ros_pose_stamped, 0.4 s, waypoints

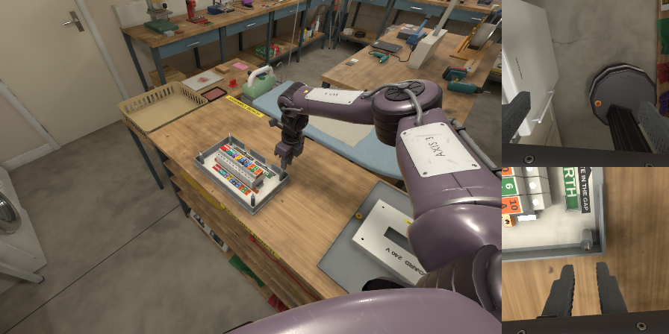R 594 -345 987, 0 0 -100, 43 -90 0, 22. L 367 431 1220, 0 0 -100, 22 -98 0, 110. Base. Head -21 49. Camera 130 -26 1596, 61 -23 -75, -35 -94 0
right_pose: {position: {x: 0.5943, y: -0.3455, z: 0.9866}, orientation: {x: -0.975, y: -0.221, z: 0.002, w: 0.001}}
right_gripper: {position: 0.0219}
left_pose: {position: {x: 0.3667, y: 0.4315, z: 1.2201}, orientation: {x: 0.994, y: 0.110, z: -0.001, w: 0.001}}
left_gripper: {position: 0.1100}
base: {forward: 0.0000, left: 0.0000, turn_left: 0.000}
head: {pan: -0.359, tilt: 0.850}

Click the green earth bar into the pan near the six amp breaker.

right_pose: {position: {x: 0.5941, y: -0.3465, z: 0.9865}, orientation: {x: -0.975, y: -0.221, z: 0.001, w: 0.001}}
left_pose: {position: {x: 0.3663, y: 0.4303, z: 1.2206}, orientation: {x: 0.994, y: 0.110, z: -0.001, w: 0.001}}
base: {forward: -0.0979, left: -0.0551, turn_left: 0.001}
